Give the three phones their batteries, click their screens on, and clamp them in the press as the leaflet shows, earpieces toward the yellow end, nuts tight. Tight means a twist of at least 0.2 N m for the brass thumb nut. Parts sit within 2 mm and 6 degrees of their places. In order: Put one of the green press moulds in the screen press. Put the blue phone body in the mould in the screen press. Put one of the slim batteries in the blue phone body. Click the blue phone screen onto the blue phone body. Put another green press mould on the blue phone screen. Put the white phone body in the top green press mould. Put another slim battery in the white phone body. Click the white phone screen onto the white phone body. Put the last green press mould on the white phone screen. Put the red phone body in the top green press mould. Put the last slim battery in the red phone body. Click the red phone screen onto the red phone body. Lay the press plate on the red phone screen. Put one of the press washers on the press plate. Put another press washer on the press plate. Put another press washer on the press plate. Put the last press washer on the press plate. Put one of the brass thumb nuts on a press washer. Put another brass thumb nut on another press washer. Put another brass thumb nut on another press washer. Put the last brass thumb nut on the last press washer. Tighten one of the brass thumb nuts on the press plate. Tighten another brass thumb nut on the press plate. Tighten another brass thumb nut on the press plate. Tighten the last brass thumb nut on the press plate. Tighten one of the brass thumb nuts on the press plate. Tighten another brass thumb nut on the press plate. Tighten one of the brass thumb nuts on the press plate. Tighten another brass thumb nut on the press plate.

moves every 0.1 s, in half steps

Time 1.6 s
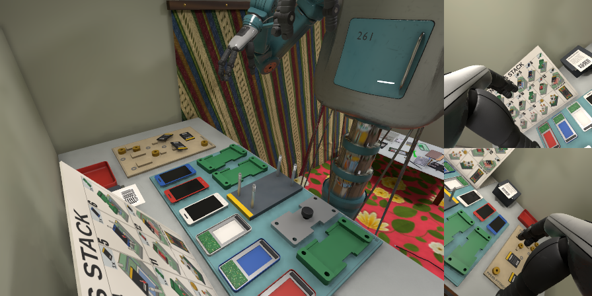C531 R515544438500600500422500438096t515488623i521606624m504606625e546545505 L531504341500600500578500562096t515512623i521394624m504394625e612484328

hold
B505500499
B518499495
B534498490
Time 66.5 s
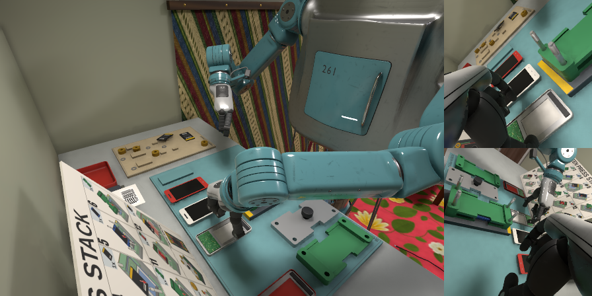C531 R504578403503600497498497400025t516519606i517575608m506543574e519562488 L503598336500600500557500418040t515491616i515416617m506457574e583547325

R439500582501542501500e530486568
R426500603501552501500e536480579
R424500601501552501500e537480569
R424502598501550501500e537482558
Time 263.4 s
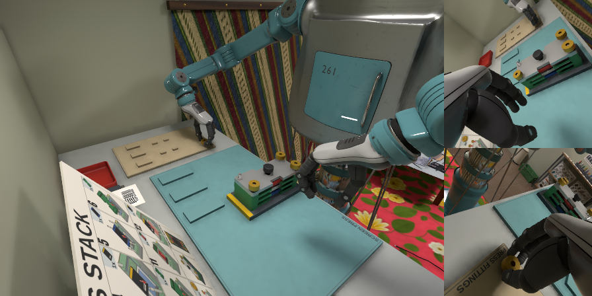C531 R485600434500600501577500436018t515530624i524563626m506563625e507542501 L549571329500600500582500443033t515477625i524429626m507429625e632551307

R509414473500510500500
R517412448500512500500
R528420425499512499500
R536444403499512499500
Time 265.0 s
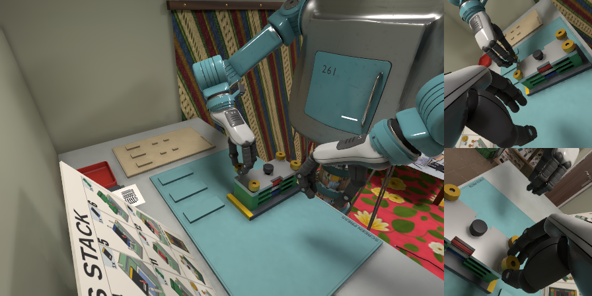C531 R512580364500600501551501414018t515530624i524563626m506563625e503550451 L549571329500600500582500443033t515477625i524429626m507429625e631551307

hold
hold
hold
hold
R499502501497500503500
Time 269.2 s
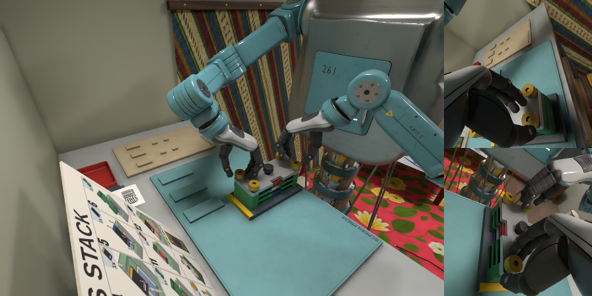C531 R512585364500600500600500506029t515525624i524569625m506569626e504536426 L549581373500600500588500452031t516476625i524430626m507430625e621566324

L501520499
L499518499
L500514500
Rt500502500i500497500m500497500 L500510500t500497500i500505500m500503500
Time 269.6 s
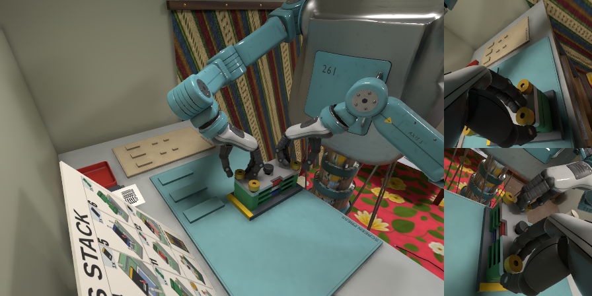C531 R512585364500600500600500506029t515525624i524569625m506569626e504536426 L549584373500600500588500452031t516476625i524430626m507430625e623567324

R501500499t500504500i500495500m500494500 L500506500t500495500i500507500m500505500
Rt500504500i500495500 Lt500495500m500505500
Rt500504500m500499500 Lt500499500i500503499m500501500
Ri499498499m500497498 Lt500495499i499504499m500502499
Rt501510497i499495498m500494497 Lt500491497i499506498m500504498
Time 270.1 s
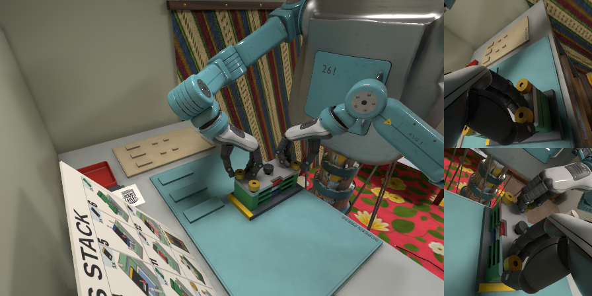C531 R512585364500600500600500506021t515529624i524564625m506565625e504536426 L549585373500600500588500452021t516471624i524436626m507435625e623567324

R499500499500508500500t502516495i498492497m500490496 L500500500500508500500t500489497i499507498
R500500500500548500500m500491497 L500500500500550500500i499508498m500505498
R500500500499594501500i499492498m499491497 L500500500500594500500t501490497e460460455
R499500501500618500500t501514496 L499500499500616500500t501489497
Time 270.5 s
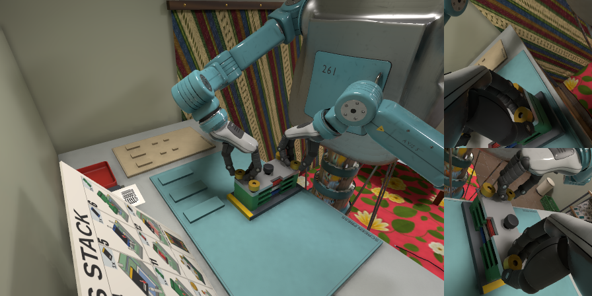C531 R512585364499600501592501462018t516530624i524563625m506564625e502541435 L549585373500600499558500419019t515470624i524437626m507436624e620562319

R501500501499622499500t500514496e488540608 L499498499501620499500t501487497i499508498m499506499
R501500501499620499500t500513496m500492497 L499498499501620499500t501486496i499509497m499506498e409464501
R501500501499616499500t500510497i499494499m500494498 L499500499500618500500t501489497i499507498m500505498
R500500500499616499500t501504499i500498499m500498499e522540547 L499500499500616500500t500496499i499503499m500502499
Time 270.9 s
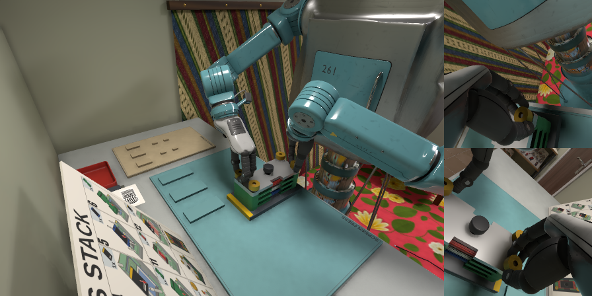C531 R512585364500600501531501405018t515530624i524563625m506564625e500548454 L549585373499600500476500403019t515470624i524437626m506436625e602555317

R501500499497610500500t501500500i500501500m499500500 L499498501499610499500t500501500i500499500m501499500e401436510
R500500500499540501500t501499500i500502500m500501500 L500498500499540499500t500502500i500499500m500499500e455448484
R500500500500450500500t501499500i500502500m500501500 L500500497500450500500t500501500i500498500m500498500
R497500500501400501500t500498500i500503500m500502500 L503500497500398500500t500502500i500498500m500497500
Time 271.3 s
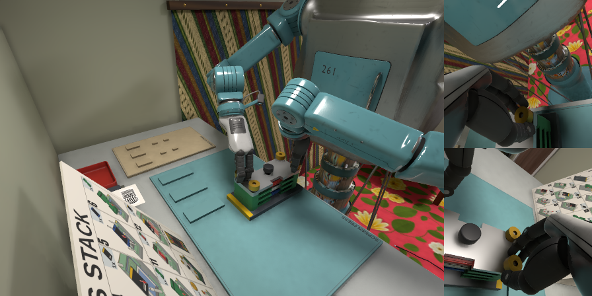C531 R512585364500600501524501403022t516528624i524565625m506566626e502551457 L549585373500600500469500405023t516472624i524434626m506434625e594547315

R497500500500386500500 L501500499500384500500
R497500500500382500500t500499500 L501500501501382501500t500501500
R499500499500378500500t499500500m501499499 L501500501501380501500i499502499
R501500499501378499500m501500500 L499500501501378501500t500496500i499504499m499504500
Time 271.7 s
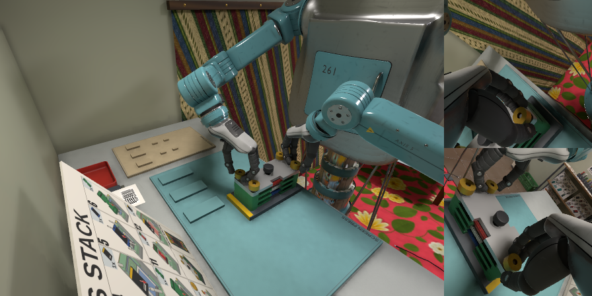C531 R512585364499600500590500455024t515527624i524567625m506566625e499542444 L549585373501600499552499415025t516473624i524434625m507433625e613552310

R501500499501378499500t500508498i499496499m501497499 L496500502501378501500m499500500e557548530
R500498500500440500500t502519495i498491498m500491497 L497498500501440501500t501487496i499507498m499505498
R501498501501536501500t503528490i498486496m499487494 L499498499500534503500t502479493i499511497m500508497
R500500503501600501500t503527490m499488495 L499500499499600501500m500509497
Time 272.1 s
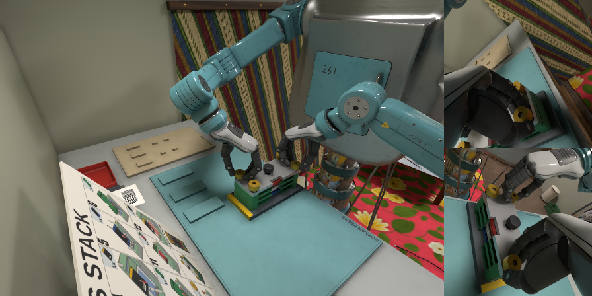C531 R512585364499600500595501470017t514531623i524564625m506563624e501538434 L549585373500600500565500424018t516469623i524436625m506436624e619556312

R500500503500620500500 L497498500500620500500t501481493i498512496m500509497
R501500501500622500500t504523491i498489497m500489496 L497498500500622500500t501481494e415468507
R503500500499620499500t503521492i498490497m500490496 L499498499500620500500t500482494i498511497m500507498
R503500500499616499500t502511497i499495499m500495498e522546556 L499498501501618499500t500491498i499506499m500504499
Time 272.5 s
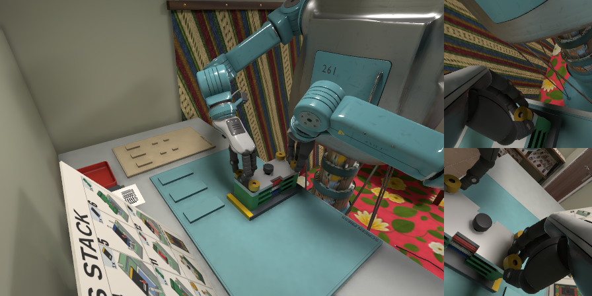C531 R512585364499600501539501408017t514532623i524564625m506564624e499546454 L549585373499600500485499401018t516469624i524436625m506436624e603548311

R504500498499616499500t500501500i501500500m500499500 L499498501501618499500t500500499i501500500m500501500
R503500497497576500500t500499500i500501500m500501500 L500498500500576500500t500501500i500499500m500499500
R501500499497486500500t501499500i500502500m500501500 L500498500500486500500t500501500i500498500m500498500
R500500500500414500500t501499500i500503500m500502500 L501500499499416499500t500501500
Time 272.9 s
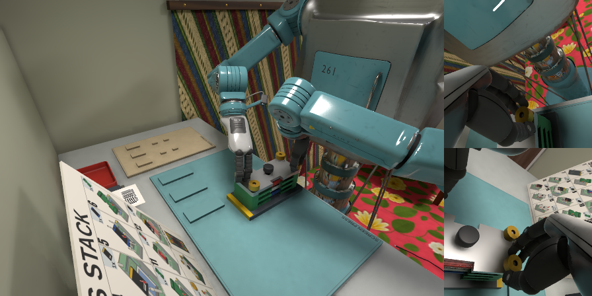C531 R512585364500600501517501401022t514529624i524566625m506565625e502551457 L548585373500600500462500407022t516472624i525434626m506434625e592545315

R499500499500388500500i500502500 L501500499500388500500m500498500
R499498499500384500500 L501500501500384500500i500499499m500499499
R499498499500382500500i500499500 L501500501501382501500
R500498500501380499500t501502500i500497500m501501500 L501500501501380501500t498498501i499503500m500503501
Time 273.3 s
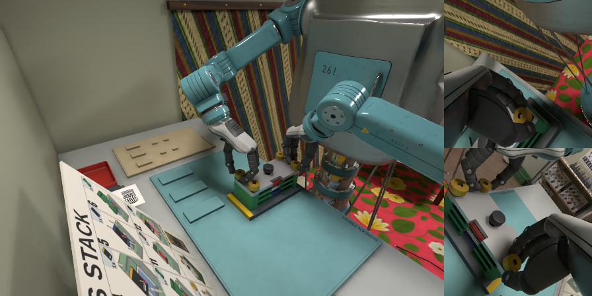C531 R512585364499600500585501447023t514528624i524567625m505565625e499542446 L549585373500600499544499410023t517472624i524434625m507434624e611550309

R501502499501378499500 L497500500501378501500t499495499i499502500m499500501
R500500500500406500500t501501500 L497498500501408501500t500484495i498508498m499506498
R501498501500494500500t501511497i499496499m500495499 L500498500501496501500t503474490i498512496m499511495
R500500503501578501500t502521493i498491497m499490496 L499500501500578500500t503478491m500509496e469468480
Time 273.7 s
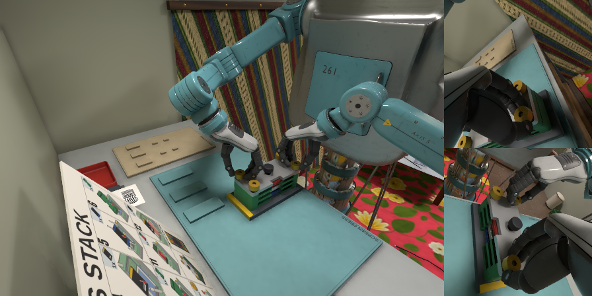C531 R512585363500600500598500478019t515530624i524564625m506565624e501537432 L549585373500600500571500430017t515468623i524435625m506436624e619555311

R500502503501616501500t502523492i498491497m499489496 L497500500500614500500t503485495i499509497m500507498
R501500501500622500500t504523492i498489497m500489496 L499498501500622500500t502483495i499510497
R503500500499620499500t503521493m500490497 L499498501500622500500t502481494i499511497m500507498
R504500498499616499500t502515495i499493498m500493498e523552564 L499498501501618499500t501486496i499508498m500505498
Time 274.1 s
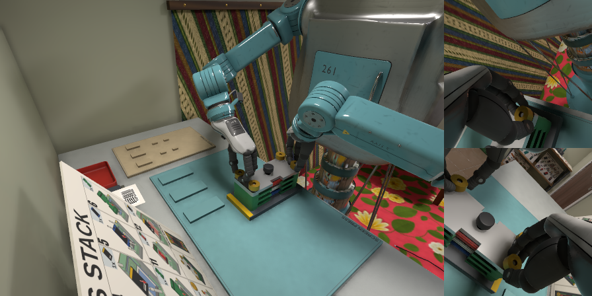C531 R512585364499600501546501411017t515532624i524564625m506564624e499545452 L548585373499600500492500400017t516468624i524436625m506436624e604547309

R504500498499616499500t500505498i500498499m499498499 L500498500501616499500t500496499i499502500m500501500
R503500497497602500500t500500499i500501500m500501500 L501498501499602499500t500501500i499499500m500499500
R501500499497522500500t501500500i500502500m500502500 L501498501499522499500i500498500m500499500
R500500500500436500500t501500500i500503500m500502500e484478491 L503500500500436500500t500501499i500498499m500498499
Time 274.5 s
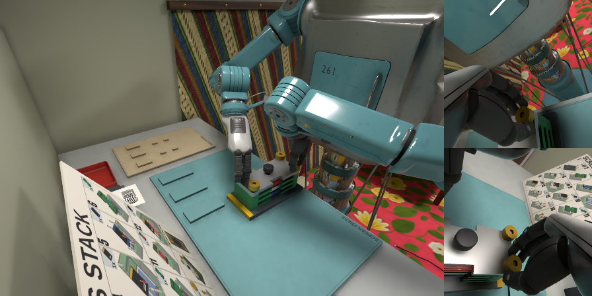C531 R512585364500600500509500400021t514529624i524565625m506566625e504553457 L548584373500600500455500411022t516471624i524434625m506435624e590543315

R499500499501394501500t501500500 L503500497500392500500t500500499i500498500
R499498499500386500500i500501500 L501500499500384500500i500499500m500499500
R497498500500382500500i500499500 L500500500500382500500i500501500
R499500499500378500500t500500501i500501501m501500501 L501500501501380501500t500502501i500500501m500499501e587530490
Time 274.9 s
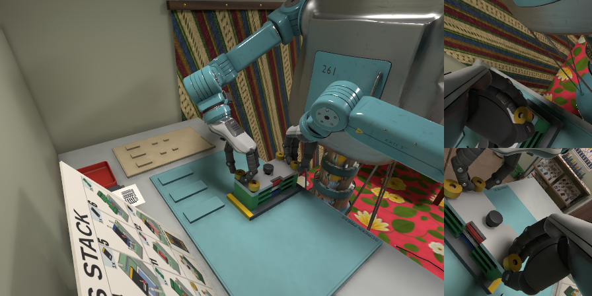C531 R512585364499600500580501440022t515529624i524567625m506565624e500545448 L549585373501600499536499407023t516471623i524433625m507434624e609548308

R501500499501376499500t500502501i500497501m501502501 L500500500500378503500t500503501i500503500m500497501
R501500501501384499500t501507499i499497500m501499500 L497500500501384501500i500504500
R500498500500458500500t502520493i498490497m500490496 L499498501501456501500t500493499i499504499m500504499
R501500501501552501500t503525490i498488496m499487495 L500498500501550501500t501481494i498508497m499510497
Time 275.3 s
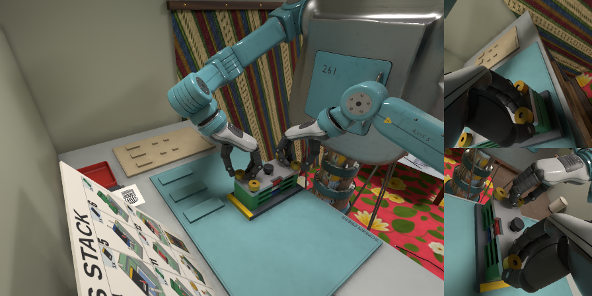C531 R512585364500600500599500485018t516531624i524565625m507565624e502537430 L549585373500600500576500435021t516471624i524435625m506434624e619554311

R501500501501606501500t501521493i499491497m499491497 L499502499500606500500t503471490i498513496m499514495e452456475
R501500501500620500500t501519493 L499500499500622500500i498513496
R503498500500620500500t501518494 L497498500500622500500t501475491i498514496m500511496
R503500500499618499500t501516495i499493498m500493498 L499498501501620499500t500478492i498513496m500510497
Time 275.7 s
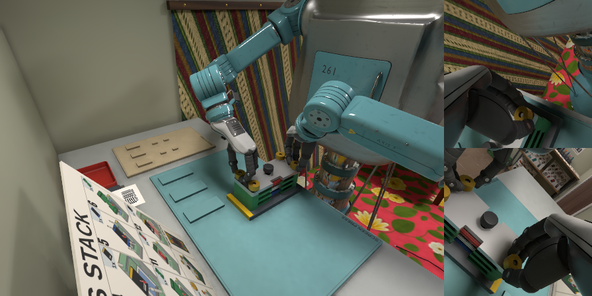C531 R512585364499600501553501415018t515531624i524564625m506564624e500546451 L549585373500600499501499400017t517468624i523436625m506437624e606546308

R501500499499616499500t501515495 L499498501501618499500t499480492i499512496m500509497
R503498497499614499500i499494498m500494498 L499500501500616500500t499482494i499511497m500507498
R503498497499586499500t501514496 L500498500500586500500t499485495i499509498m500506498
R500498497499542499500t501513496i499495499 L500498500500542500500t498486496i499508498m500505498
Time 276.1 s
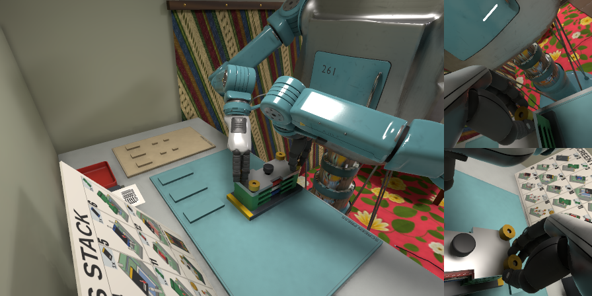C531 R512585364500600500487500401018t515531624i524564625m506564625e504553457 L548585373499600500437500423018t517469624i524436625m506436625e588542316

R500498497500512500500 Lt498488496i499507498
Ri499496499 Lt498494498i499504498m501502499
Rm500495499 Lt498495498
Rt500506498i500498499m500498499 Lt499497500i500502500m500501500
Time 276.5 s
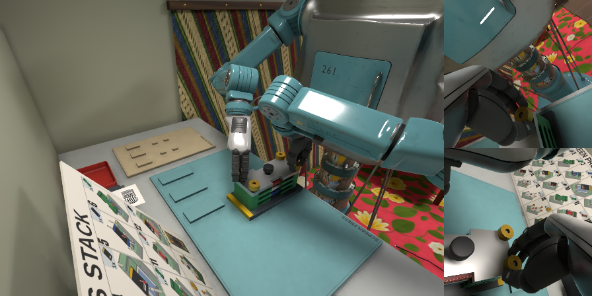C531 R512585364500600500485500401019t515530624i524564625m506564625e504554457 L548585373499600500435500424019t516470624i524435625m506435625e587542317

Rt500499500i501500500m500500499 Lt500499500i500500501m499501500
Ri500501500m500501500 Lt501500500i500499500m499499500
R499498499500500500500t500499500i500502500m500502500 Lt500501500i500499500m500499500
R500500500t500499500i500503500m500503500 Lt500502500i500498500m500498500
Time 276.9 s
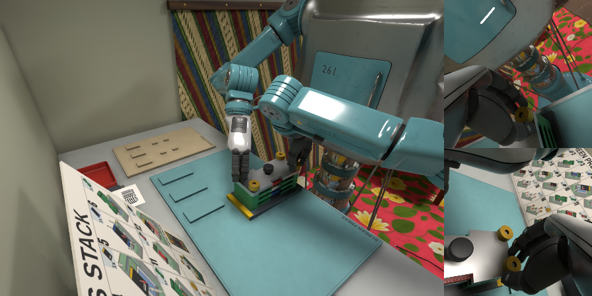C531 R512584363500600499485499401023t514527624i524565625m506566625e504553457 L548584373499600500435500424022t516471624i524434626m506434625e587541317

Rt500499500i500503500 Lt500502500i500498500m500497500
Rt500499500m500501500 Lt500502500i500498500
Lt500502500m500499500
Lt499502500
Rt501499500 Lm501500500
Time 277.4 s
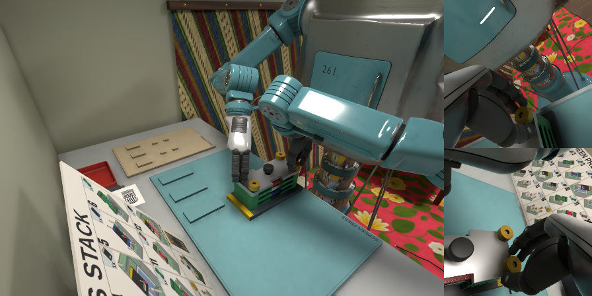C531 R512584363500600500485500401026t514526624i524568625m506568625e504553457 L548584373499600500435500424027t516474624i524432626m506432625e587541317

R500500500500470500500m500501501 L501500501500472500500
R499502501503424500500i500501501 L500500503500426500500t500501500
R496500502501394501500t500499500e472460483 L500500503500394500500
R497498500499386499500 L501500501501384499500
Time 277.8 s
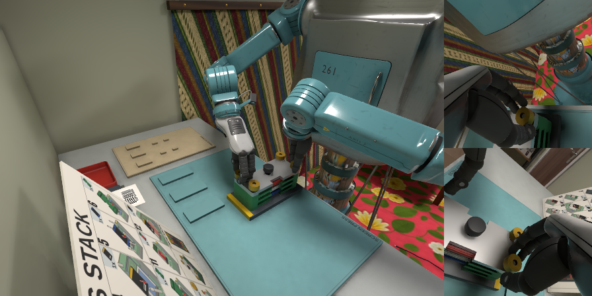C531 R512585364499600501540501409028t515525624i524569626m506569626e500548456 L548585373500600499486499401028t515475624i524432626m506432625e597544312

R500498500500384497500 L501500501501382501500
R499500499501382499500 L500500500501382501500
R501500499500378500500t500505500i499494500m500499500 L499500499501380501500t500496500i500506499m499504500
R501500499500376500500m501501500 L496502502501378501500i500506500m499498501e558548523
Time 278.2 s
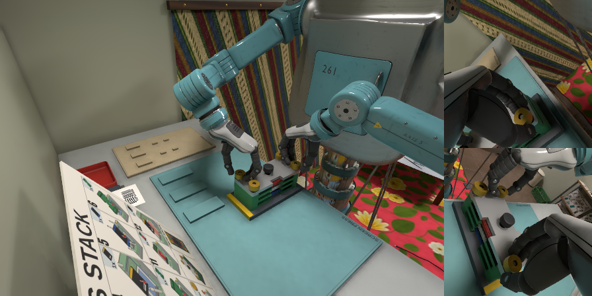C531 R512585364500600499596500472024t515527624i524566626m506567625e500540439 L549585373501600499566499425024t515473624i524435625m507434625e614549307

R499498499501422499500t500505500 L496500502501422501500t500496500
R500498500503516500500t500504499i500496499m500497499 L500498500501514501500i499500500m500501500
R500502503501590501500t501510497i499494498m499494498 L500500500499590501500t501488497i499504498m500507498
R499502504500618500500t502513496i499493497m499493498 L497500500499618501500t502481494i498509497m499510497
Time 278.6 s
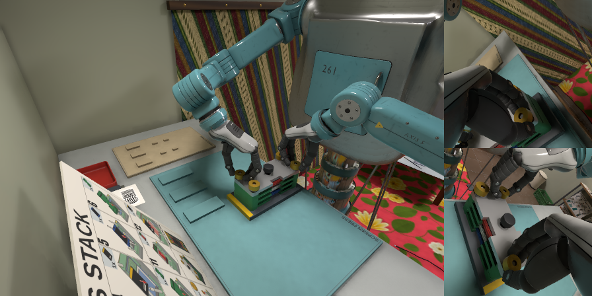C531 R512585364500600500589501454019t514530624i524565626m506565624e500540438 L549585373500600499551499414019t516471624i523437625m506436625e615549307

R500500503500622500500t503513496i499493497m500494498 L497498500500622500500t501481494i499510497m499509497e420468505
R503500500500620500500t503513496i499491497m500493498 L497498500501620499500t500481494i499510497m500508497
R503500500499616499500t502508498i499494499m500496499e523550561 L496498502501620499500t500489497i499506498m500505498
R503500500497616500500t500501500i500499500m500499500 L497498503500618500500t500498500i499501500m500501500
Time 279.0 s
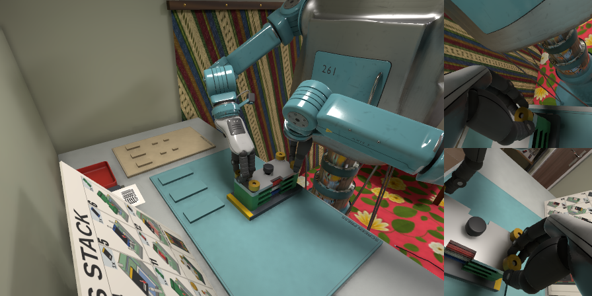C531 R512585364500600501523501403019t514530624i524564625m506564625e501548455 L549585373500600500468500405018t517470624i524437625m506437625e598544310

R503498500497590500500t500499500i500502500m500501500 L499498501500590500500t500501500i499499500m500499500
R503498500497506500500t500499500i500502500m500502500 L499498501500506500500t499502500i500498500m500498500
R500500500500426500500t501499500i499503500m500502500 L499498501500428500500t499502500i500498500m500497500
R497500500500392500500t501499500m500502500e474462469 L501500499500392500500
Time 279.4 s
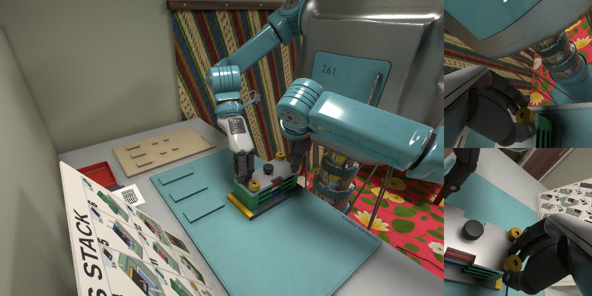C531 R512585364499600501532501405023t514528624i524567625m506567625e501550457 L548585373500600499477499403024t517473624i523434625m506434625e595543312

R499500499500384500500 L501500499500384500500
R499498499499382499500i500501500 L501500501501382501500
R499498499499380499500t501502501i500497500m500498501 L501500501501380501500t498497500i500503500m500502500
R501500499500378500500t501502500i500498500m501501501 L499500501501378501500t499495499i500502499
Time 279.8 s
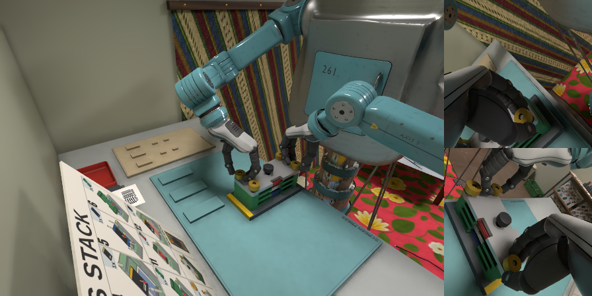C531 R512585364500600499593500463023t514528624i524567626m506566625e500542441 L549585373500600499560499420022t516472624i523435625m506435625e613547306

R500500500501392501500t502512497i499493498m500495498 L497500500501394501500t500486496i500506498m500504498
R500500500503476500500t502521493i499489497m500490496 L500498503501476501500t502478493i499509497m500508497
R501500501501566501500t502521493 L500500503500566500500m500508497
R500500503501612501500 L497500503499612499500t503483495m500507498e448454483
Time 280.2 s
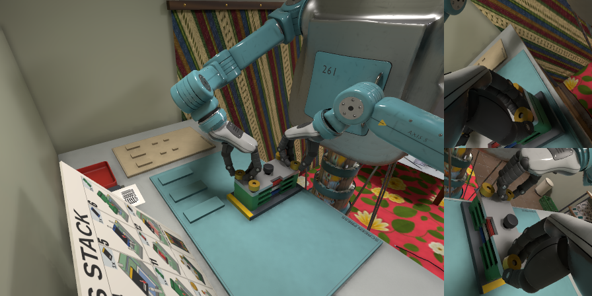C531 R512585364499600500592501462017t515532624i524564625m506564624e501540436 L549585373500600499559499419018t515469624i524437625m506437624e615549306

R501500501500620500500t502519494 L499498501500622500500t502482494
R503500500500620500500t502517495i498492498m500493498 L499498501501622499500
R503500500499618499500t502513496i499494498m500495498 L499498501501620499500t501486495i499506498m500504498
R503500500499616499500t501505498i500498499m500498499 L499498501501618499500t500495499i500503499m500502499
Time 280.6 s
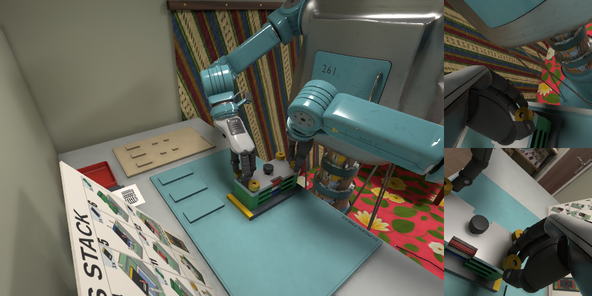C531 R512585364500600501530501405018t514531624i524564625m507564625e500548455 L548585373499600500476500403018t517469624i524436625m507437624e599542309

R503500500497610500500t501500500i500501500m500501500 L499498501501612499500t500501500i500500499m500499500
R501500499497540500500t500499500i500502500m500501500 L500498503500542500500t499502500i500499500
R500500500500450500500t501499500i500502500m500502500 L501498501499454499500t499502500i500499500m500498500
R499500499503398500500t501499500i500503500m500502500 L503500500499400499500t499501500i500498500
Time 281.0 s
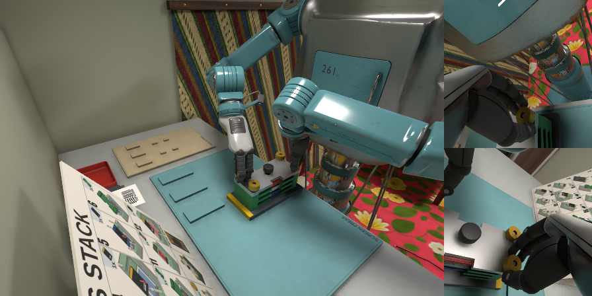C531 R512585364499600500524501403022t515529624i524566625m507567625e501549458 L548585373500600499469499405023t516473624i524434625m507435624e593541312

R499500499501386499500t500499500m500502500 L503500500500386500500t500501500m500498500
R497500500500382500500i500501500m500501500 L503500500501384501500i499500500
R499500501500380500500i500501500 L501500501501382501500t499500500i500498501m500499501
R503500500501378499500t500502500i500496500m500502501 L500500500501378501500t499496500i500502501m499503501
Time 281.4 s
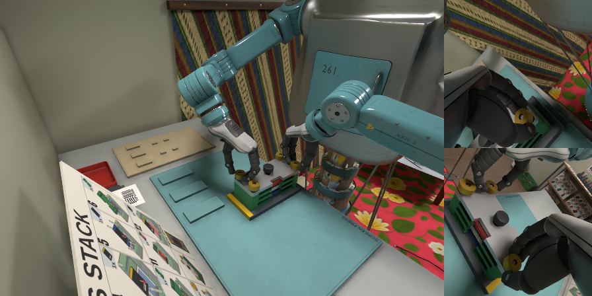C531 R512585364499600499589500455024t515528624i524568625m506567625e499541444 L549584373500600499552499415025t516473624i524433625m507435625e611545306

R501500499501378499500t501504499i499499500m500499500 L499502501501378501500i500503500m499497501
R500498500501438499500t502514496i499494499m500494498 L499500501501440501500t499499500i500502500m499500500
R501498501503534500500t503523492i498490497m500489496 L499500501500536500500t501489497i499504499m500505498
R500500503501600501500t503526490i498489496m499489496 L499502501499600499500t502480493i499508497m500510496
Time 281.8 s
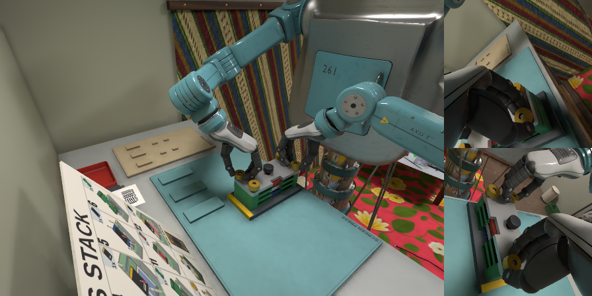C531 R512585364500600500596500470018t515532623i524565625m507564624e501537433 L549585373500600499565499424020t516471624i523436625m506436625e616548306

R503500503500620500500i498489497 L497500500500618500500t502477492i499509497m500511496e437460492
R504500501500622500500t503523492 L497498500501620499500t501479493m500508497
R506498500500618497500t503522492m500491497e512544579 L497498500501620499500t499480493m500509497
R503498500499618499500t501512497i500495499m500496499e529552554 L497498503501620499500t499490497i499504499m500505498
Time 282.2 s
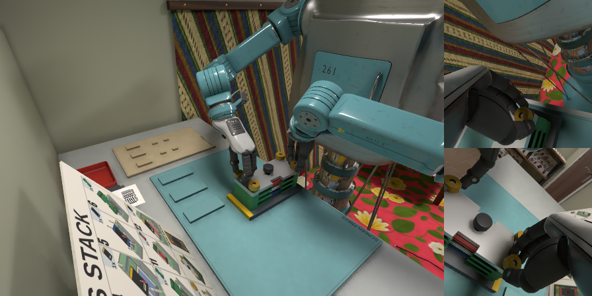C531 R512585364499600501539501408017t515532624i523565625m506564624e499546454 L549585373500600499485499401018t518469624i524437625m506436625e601541307

R504500498499618499500t500501500i500501500m500501500 L497498503500618500500t499500500i499500500m500501500
R501498499497576500500t500499500 L497498503500576500500t499501500i500499500m500499500
R501500499499486499500i500502500m500502500 L499498501501488499500t499502500i500499500m500498500
R500500500500416500500t501500499 L501498501501416499500i500499500
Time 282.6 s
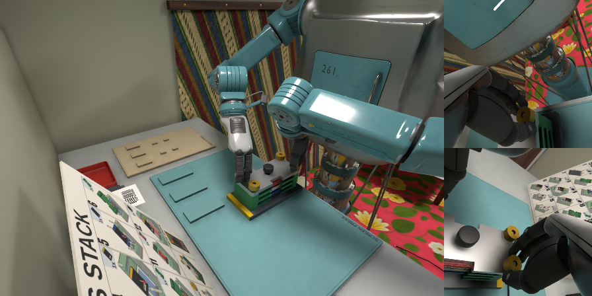C531 R512585364500600501517501401022t515529624i523566625m505566624e503552457 L548585373500600500462500407023t517473624i524435625m506435625e591539312

R499500499500390500500i500501500 L504500498500390500500
R497500500500384500500i500500499 L503500500500386500500
R499500499500382500500i500499500 L501500501500384500500
R499498499501384499500t500501501i500498501m501499501 L501500501501384501500t498498500i500502500m500502500
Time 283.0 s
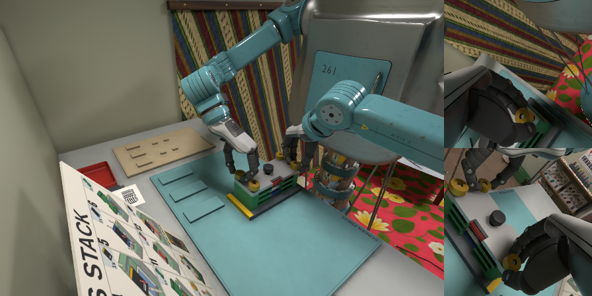C531 R512585364499600500584500446022t515529623i523567625m505565624e499543446 L549584373500600499544499410023t517473624i524434625m507436624e609543305

R501500499501384499500t501504499i500499500m501500500 L500502503501384501500t498494499
R500500500500398500500t502515496i499494498m500494498 L500500503503400500500t500483495i499507498m499506498
R501500501501476501500t503525490i499489496m500489495 L499498501501478501500t503473490i498511496m499511495
R501500501501562501500 L500500503500564500500t504476492
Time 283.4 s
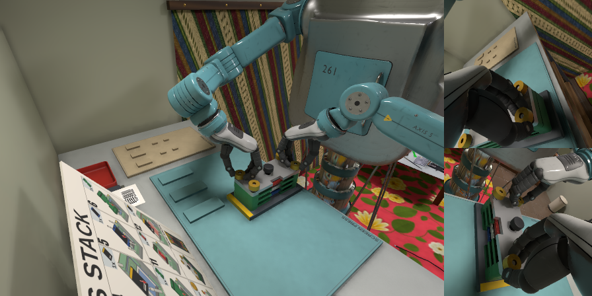C531 R512585363499600500599501483017t516532623i524565624m506564624e502537430 L549585373500600500575500433017t515469623i523437624m506437624e616548306

R503500503500608500500t501524491i499489497m500490496 L499500501499606499500m500510496e453456484
R503498503501618499500 L499498501500616500500t503479493i499509498m500509497
R504498501501618499500t502522492i498490497m499490497 L499498501501618499500t502480493i499508498m500507497
R503500500499616499500t503520493i498492498m499491497e511538575 L499498501501618499500t501483494i499507498m500506498
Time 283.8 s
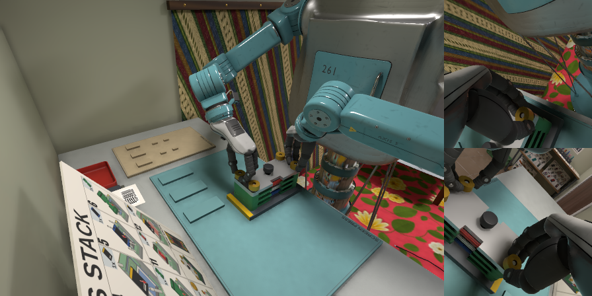C531 R512585364499600501553501415017t514532623i524564624m506564624e499545451 L549585373500600499502499400017t517469624i524436625m506437624e604541305

R504500498497616500500t503518494i498493498m500492497e532554551 L500500503501620499500t500485495
R503498497499618501500t503517494i499494498m500493497 L500498503500622500500t500486496i499507498m500505498
R500498497497588500500t503516495m500494498 L499498501501590499500t499486496i499506498
R500498497497540500500t503516495i499495499 L499498501500542497500t499487496
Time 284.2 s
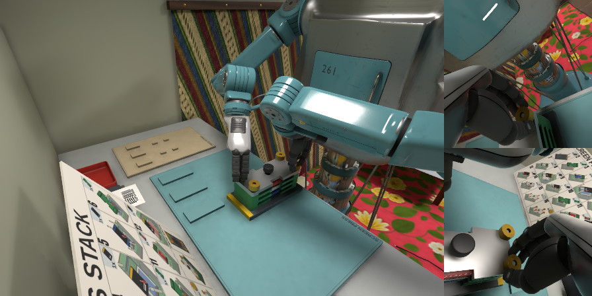C531 R512585364500600500486500401018t514531623i524564624m506564624e505554457 L548585373500600500437500422018t517469624i524436625m506437624e587537314

hold
Rt503515495 Lt499488497m500504499
R500500500500500500500
hold
